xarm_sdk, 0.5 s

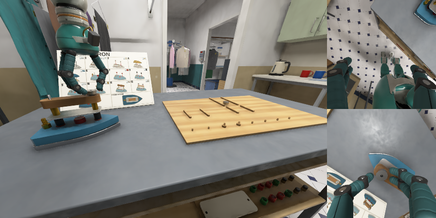R 534 -191 145, 0 1 -100, -16 99 1, 35, tips 0 -26 146, 12 25 147, -12 25 147. L 338 155 308, 0 0 -100, 0 -100 0, 126, tips 0 75 145, 12 -74 147, -12 -74 147. Base. Head -52 23. Camera 165 -73 211, 57 -72 -39, -78 -62 0
right.set_servo_cartesian([534.0, -190.9, 144.7, 179.3, 0.1, -171.0])
right.set_gripper_position(233)
right.move_thumb(0.0, -26.4, 145.7)
right.move_index(11.5, 25.3, 146.7)
right.move_middle(-11.5, 25.2, 146.8)
left.set_servo_cartesian([337.9, 155.1, 307.7, 179.8, 0.1, 0.0])
left.set_gripper_position(850)
left.move_thumb(0.0, 75.1, 145.4)
left.move_index(11.5, -74.0, 146.6)
left.move_middle(-11.5, -74.0, 146.6)
base.move(0.0, 0.0, 0.0)
head.move(-51.6, 23.0)

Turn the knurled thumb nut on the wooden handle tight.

right.set_servo_cartesian([535.5, -189.4, 145.4, 179.8, 0.7, -108.0])
right.set_gripper_position(235)
right.move_thumb(0.0, -27.0, 145.9)
right.move_index(11.5, 25.2, 146.9)
right.move_middle(-11.5, 25.5, 146.9)
left.set_servo_cartesian([338.0, 155.0, 307.5, 179.8, 0.1, 0.0])
base.move(-0.1, 0.0, 0.0)
head.move(-51.5, 22.9)
